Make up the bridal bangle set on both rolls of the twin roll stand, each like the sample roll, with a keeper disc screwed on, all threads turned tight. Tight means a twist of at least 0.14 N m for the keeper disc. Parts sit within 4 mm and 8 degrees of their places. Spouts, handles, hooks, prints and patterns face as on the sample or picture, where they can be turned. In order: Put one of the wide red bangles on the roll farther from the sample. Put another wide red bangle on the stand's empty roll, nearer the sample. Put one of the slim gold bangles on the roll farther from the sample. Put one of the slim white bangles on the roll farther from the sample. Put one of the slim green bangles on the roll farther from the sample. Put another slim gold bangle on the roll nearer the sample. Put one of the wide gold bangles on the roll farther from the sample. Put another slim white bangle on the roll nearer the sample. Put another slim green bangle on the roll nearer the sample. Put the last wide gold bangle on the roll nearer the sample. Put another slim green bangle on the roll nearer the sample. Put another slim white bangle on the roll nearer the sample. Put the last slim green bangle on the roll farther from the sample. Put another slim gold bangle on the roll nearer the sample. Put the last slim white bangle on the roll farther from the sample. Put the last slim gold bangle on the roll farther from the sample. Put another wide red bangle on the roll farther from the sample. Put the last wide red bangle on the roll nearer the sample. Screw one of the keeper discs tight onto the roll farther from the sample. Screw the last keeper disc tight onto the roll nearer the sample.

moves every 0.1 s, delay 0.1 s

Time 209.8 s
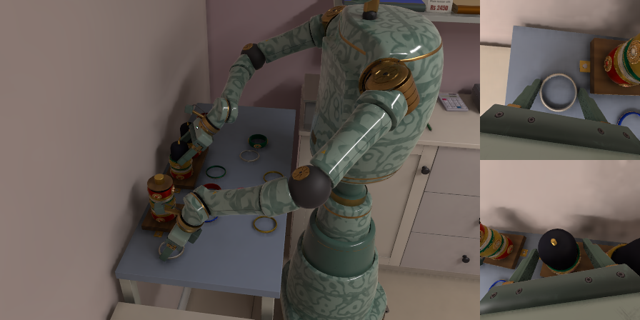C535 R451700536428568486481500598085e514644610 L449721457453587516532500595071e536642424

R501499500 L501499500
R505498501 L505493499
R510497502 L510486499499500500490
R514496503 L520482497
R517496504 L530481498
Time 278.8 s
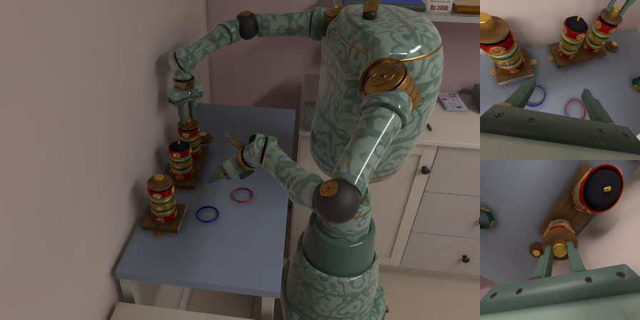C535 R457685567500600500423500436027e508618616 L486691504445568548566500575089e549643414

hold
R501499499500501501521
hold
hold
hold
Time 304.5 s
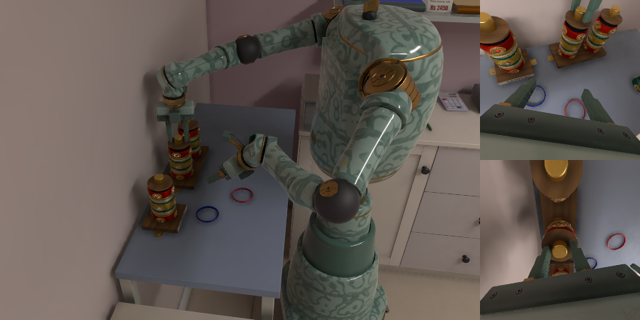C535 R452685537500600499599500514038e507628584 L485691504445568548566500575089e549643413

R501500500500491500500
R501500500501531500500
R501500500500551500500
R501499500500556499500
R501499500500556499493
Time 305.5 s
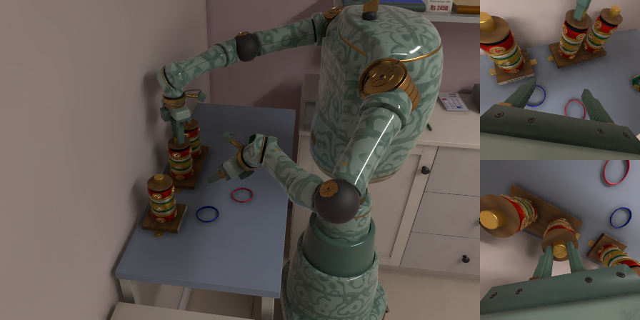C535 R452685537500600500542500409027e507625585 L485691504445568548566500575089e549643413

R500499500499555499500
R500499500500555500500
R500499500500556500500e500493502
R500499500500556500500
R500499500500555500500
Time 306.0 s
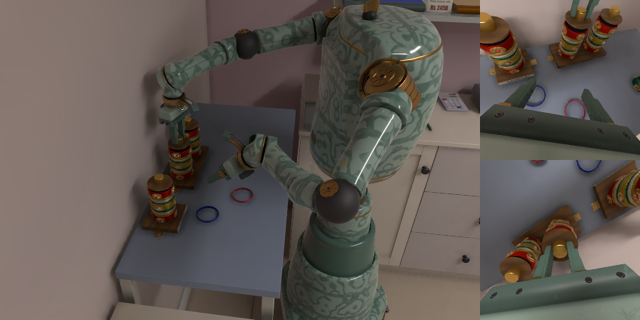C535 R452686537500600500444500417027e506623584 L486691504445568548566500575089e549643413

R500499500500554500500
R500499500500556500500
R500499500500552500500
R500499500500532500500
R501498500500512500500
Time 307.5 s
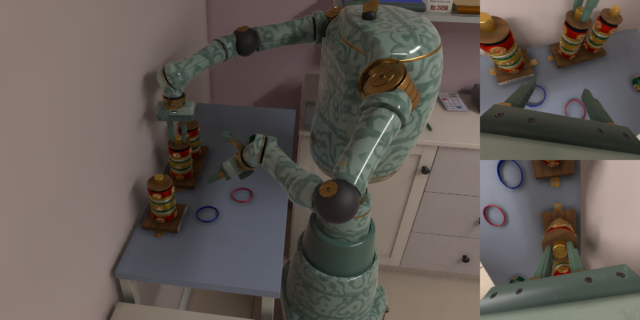C535 R452686537500600500400500503027e506621585 L485691504445568548566500575089e549643413

R501499500500445500500
R500500500500445501500
R500500500500445501500
R501500501500445500500
R501500501500445500500
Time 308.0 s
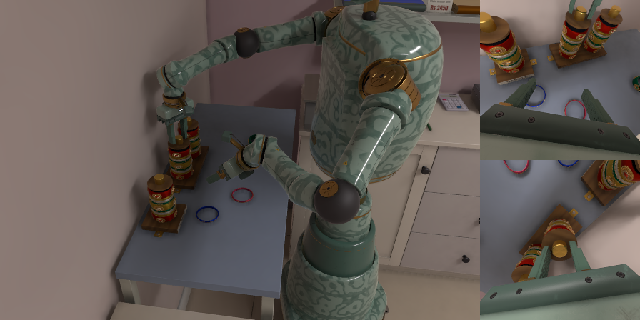C535 R452685537499600500439499421038e506623585 L485691504445568548566500575089e549643413

R501500500500445500500
R501500500500444500500
R501500500500444501500
R500499500500445501500e500501500
R500499500500445501500
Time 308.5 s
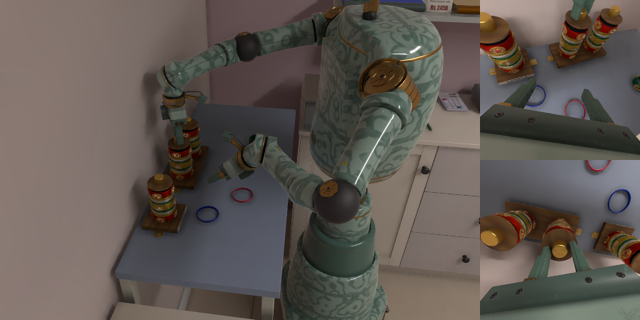C535 R452685537500600499537499407038e507626585 L485691504445568548566500575089e549643413

R500499500500444500500
R501500501500445500500
R501500500500445501500
R500500500500445501500
R500500500500444501500
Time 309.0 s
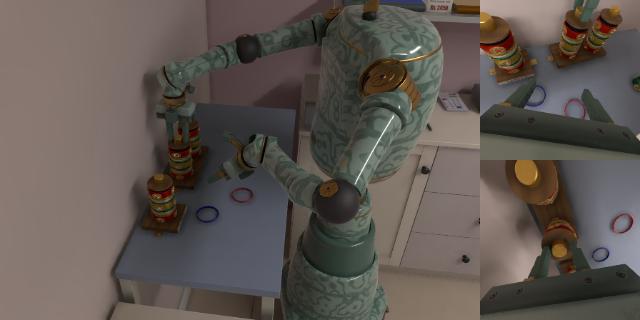C535 R452685537500600499599500483038e507628584 L485691504445568548566500575089e549643413

R501500500500452501484
R501499501501490500500e500496501
R501499501500532500500
R501499501500553500500
R501499501500556499492
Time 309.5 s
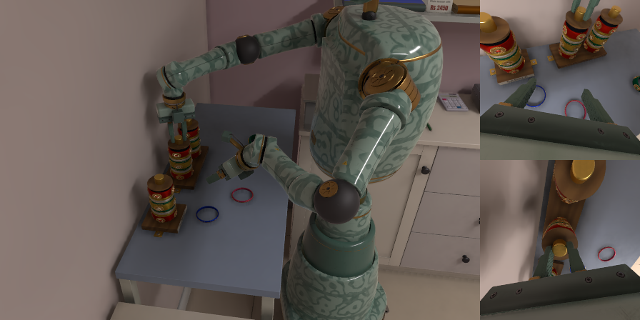C535 R452685536500600499598501521027e507628584 L485691504445568548566500575089e549643413

R501499501500557499500
R501499501500556499500
R502499501500556499500
R502499501500556499500
R502499500500557499504
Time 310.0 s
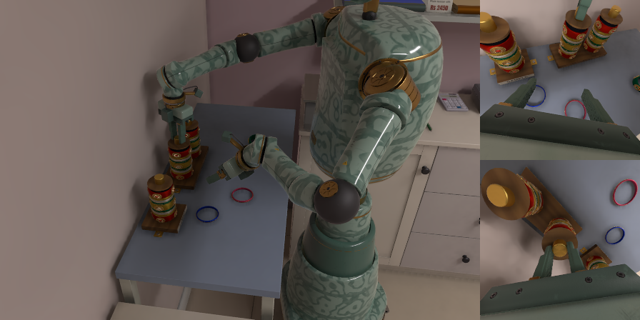C535 R452685537499600500576500435027e507626585 L485691504445568548566500575089e549643413

R502499500500557499500e499493500
R502499500500556499500
R502499500500556499500
R502498500500556500500
R502498500500556500500
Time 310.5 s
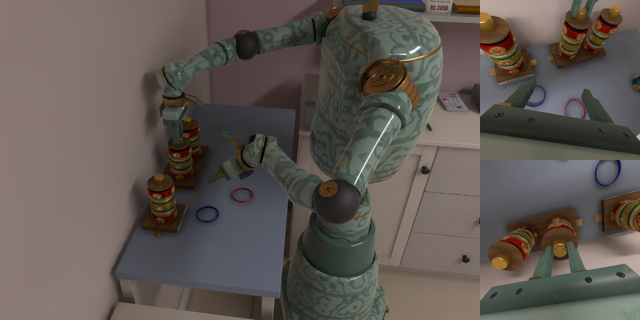C535 R452685537500600500473500404027e506624585 L485691504445568548566500575089e549643413

R502498499499555499500
R502498499499557499500
R502498499500556500500e499491499
R501498499500548500511
R501498499500510500500
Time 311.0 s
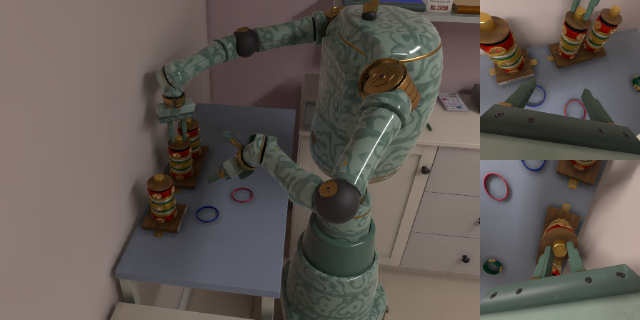C535 R452685537500600500403500475027e506621585 L485691504445568548566500575089e549643413

R501499499500468500500
R501500500500448500500
R500500501500444500500
R500499501500445500500
R501500500500445501500
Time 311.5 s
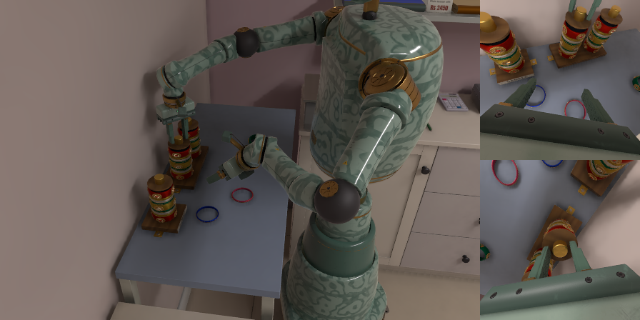C535 R452685537500600500424500435038e506622585 L485691504445568548566500575089e549643414

R501500500500445501500
R500500500500444500500
R500500500500444500500e501502499
R501499500500445501500
R501499501500445501500
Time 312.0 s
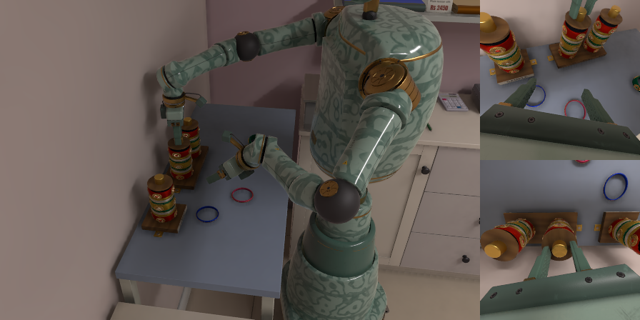C535 R452685536500600499517499401038e507625584 L485691504445568548566500575089e549643414

R501500501500445500500
R500500500500445500500
R500500500500444501500
R500499500500445501500
R501499501501445501500
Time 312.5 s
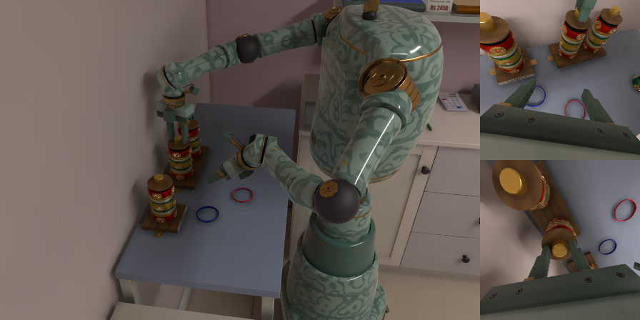C535 R452685537500600499593500464038e507627584 L485691504445568548566500575089e549643413

R501500500501445501500e500500499
R500500500500448500500
R500499500500468500500
R501500500500488500500
hold
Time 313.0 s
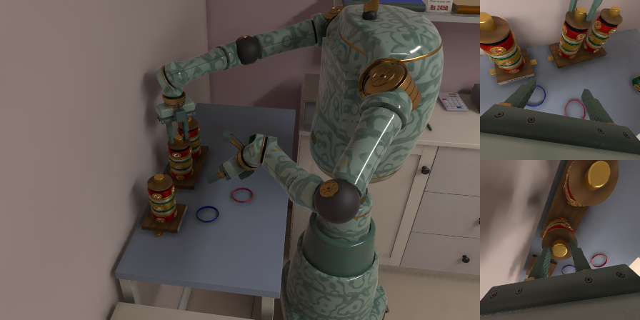C535 R452685537500600500587500549038e507628584 L485691504445568548566500575089e549643414

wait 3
R500500500
hold
R500500500
hold
hold
R500500500500523500484
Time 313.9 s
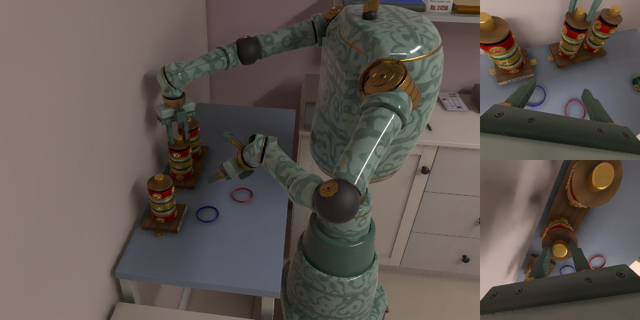C535 R452685537500600500586500551038e507628583 L485691504445568548566500575089e549643414

R500500500500546500500
R500499500500555500500
R501499500500555500500
R501499500500556500492
R501499500499555500500e497495502
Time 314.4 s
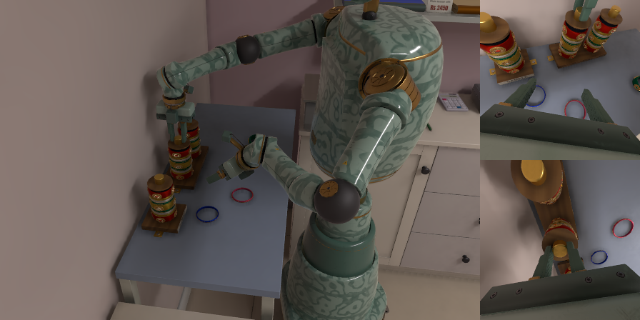C535 R452685537500600500595500469027e507628584 L485691504445568548566500575089e549643414

R501499500499555500500
R501499500500555499500
R500499500500555499500
R500499500500555500500
R500499500499556500500
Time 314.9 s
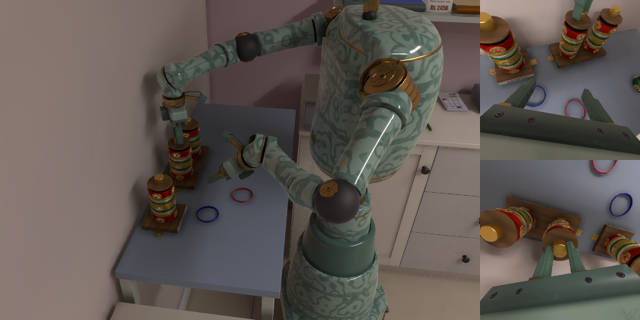C535 R452685537500600500523500403027e507626584 L485691504445568548566500575089e549643413

R500499500499556500500e498493502
R501499500500555500500
R501499500500555500500
R500499500500555500500
R500499500500556499500
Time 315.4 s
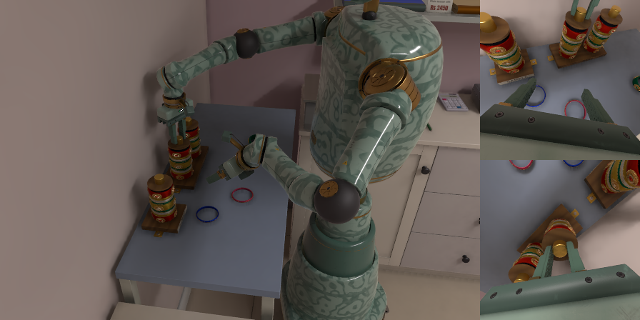C535 R452685537500600500428500430027e506623585 L485691504445568548566500575089e549643413

R500499500500556500500
R500498500500547500511
R500498500500510500500
R501499500500469500500
R501500500500448501500e500502502
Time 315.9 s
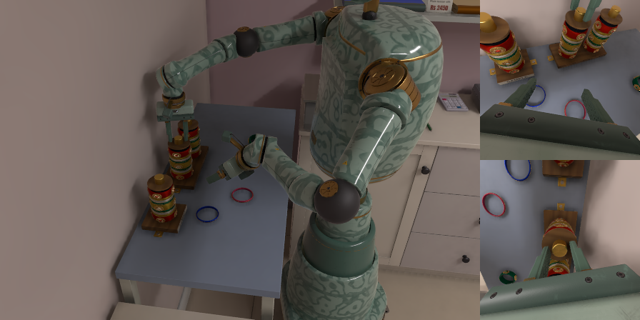C535 R452685537500600500402500481038e506621584 L485691504445568548566500575089e549643414

R500500500500444501500
R500500500500444500500
R501500500500445500500
R501500500500444500500
R501500501500445500500
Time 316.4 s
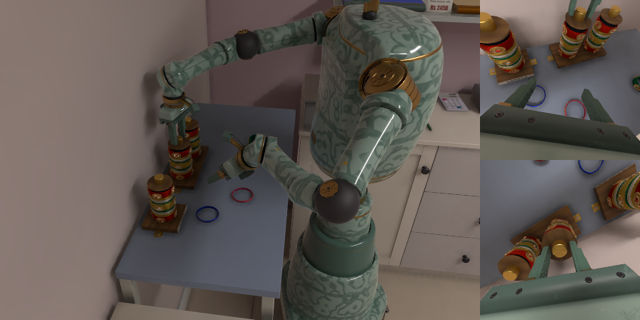C535 R452685537500600500466500406038e506624584 L485691504445568548566500575089e549643414

R501500500500445501500
R500499500500445501500
R500499500500445500500
R501500500500445500500e500501499
R501500501500445501500
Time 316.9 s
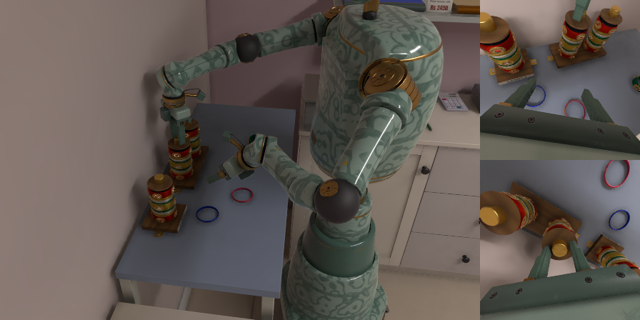C535 R452685537500600499563499422038e507626584 L486691504445568548566500575089e549643414

R500499501500444501500
R500500500500444500500
R500500500500445500500
R501500500500445501500
R501500500500452501480
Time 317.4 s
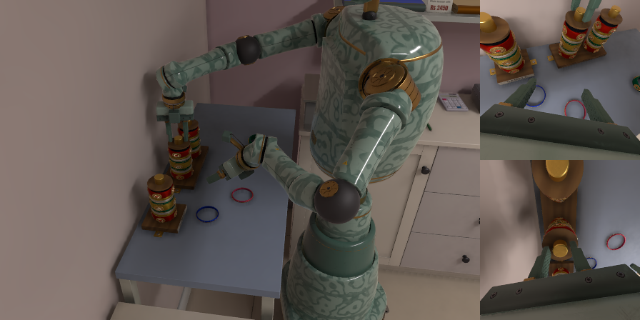C535 R452685537500600499599500514038e507628583 L485691504445568548566500575089e549643414

R500500501500489501500
R500499500500529500500e499495501
R501499500500548500500
R501499500500552500500
R500499500500553499500
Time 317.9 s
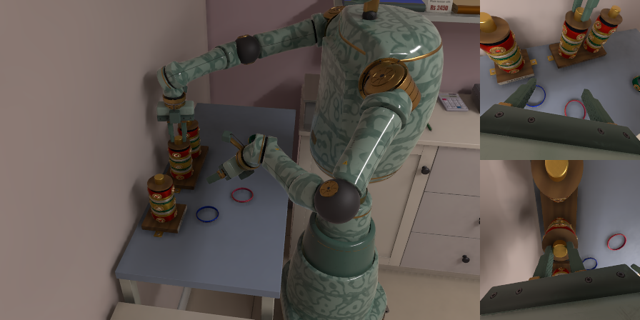C535 R452685537499600500600500494027e507628584 L485691504445568548566500575089e549643414

R500499500500552499500
R500499500500552500500
R500499500500552500500
R500499500500553500500
R500499500500553500500e498492501
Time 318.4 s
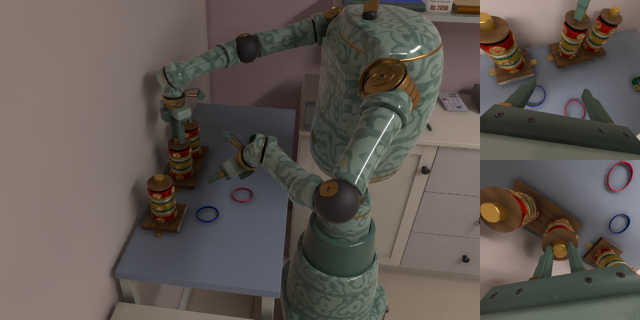C535 R452685537500600500551500414027e507627584 L486691504445568548566500575089e549643414

R500499500500552500500
R501498500499552500500
R501499500499553500500
R501499500500552499500
R501499500500543499500
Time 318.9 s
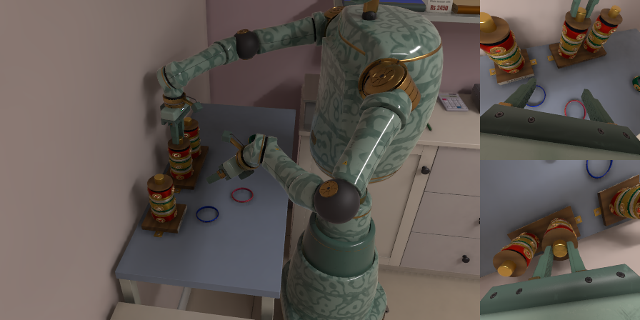C535 R452685537500600500458499409028e506624585 L485691504445568548566500575089e549643413

R500499500500532500500
R500499500500523500500
R500499500500517500500
R501499500500512500500
R501499500500509500500
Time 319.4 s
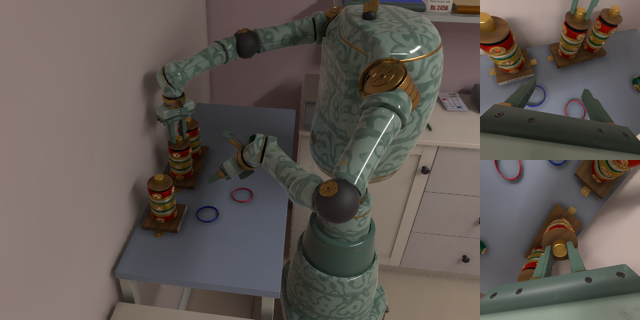C535 R452685537500600500420500439027e506623584 L485691504445568548566500575089e549643414

hold
hold
hold
R500499500500511500500
R500499500500522500500
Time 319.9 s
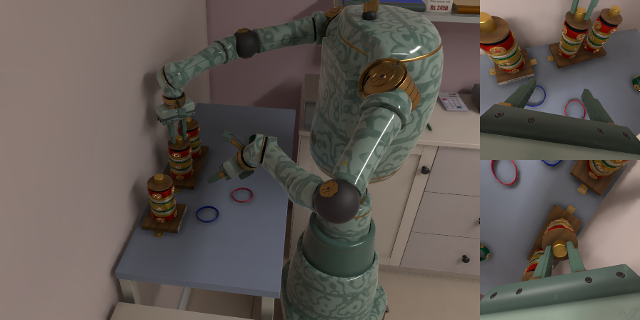C535 R452685537500600500416500445027e506623584 L485691504445568548566500575089e549643413

R500499500500521500500
R500499500500516500500
R500499500499511501500
R500499500499508501500
R500499500500505500500
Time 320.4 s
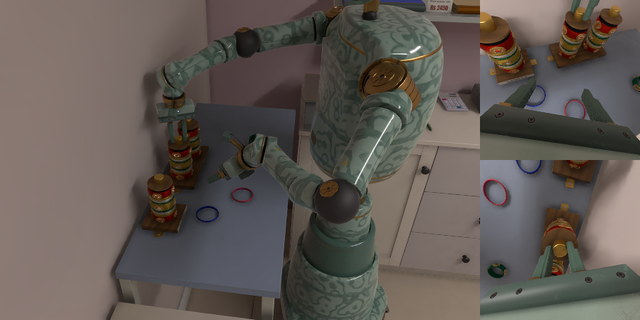C535 R452685537500600499404499473027e506622585 L486691504445568548566500575089e549643413

hold
hold
R500499499500506500500
R500499499500512500500
R500499500500512500500
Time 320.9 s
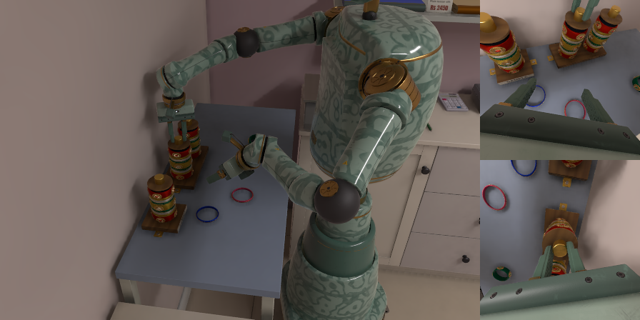C535 R452685537500600500402500481027e506622584 L486691504445568548566500575089e549643413

R500499500500510500500
R500499500500507500500
R500499500500504501500
hold
R500500500499502500500
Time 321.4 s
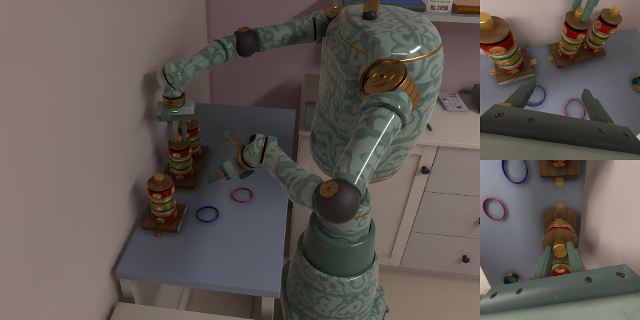C535 R452685537500600500400500494027e506621584 L486691504445568548566500575089e549643413

hold
R500500500500502500500
hold
R500500500500502500500
R500500500500502500500
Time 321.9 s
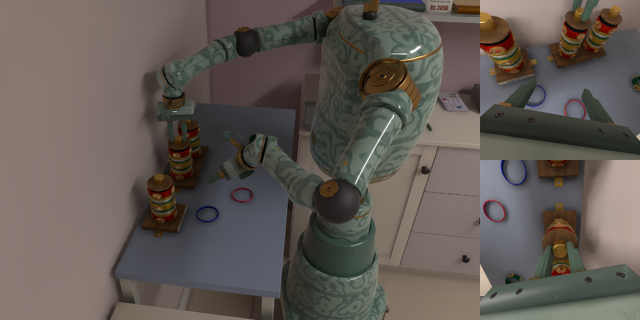C535 R452685537500600500400500497027e506621584 L486691504445568548566500575089e549643413

hold
hold
R500500500500500500540
R500500500500500500540
R500500500500501501540
R501499501500501501529
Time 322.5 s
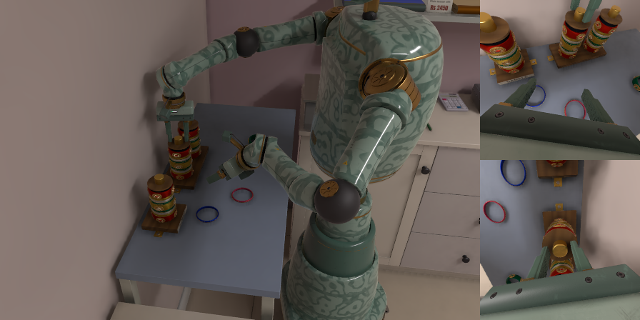C535 R452685537500600500400500498056e506622584 L486691504445568548566500575089e549643413

R501499501500500500500
hold
hold
hold
R501501500500496500500
